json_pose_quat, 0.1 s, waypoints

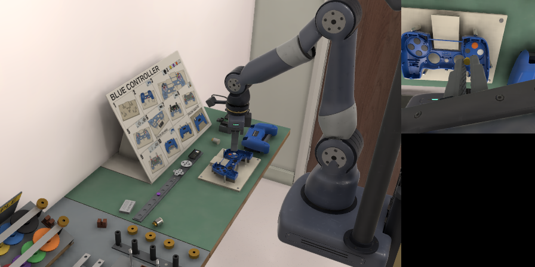R 373 -9 69, -1 0 -100, 36 -93 0, 9. Base. Camera -60 1180 858, 36 -78 -51, -90 -44 4
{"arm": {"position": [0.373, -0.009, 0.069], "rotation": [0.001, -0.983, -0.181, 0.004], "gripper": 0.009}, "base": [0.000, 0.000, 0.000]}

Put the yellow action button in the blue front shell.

{"arm": {"position": [0.374, -0.010, 0.064], "rotation": [0.000, -0.984, -0.180, 0.004], "gripper": 0.007}}
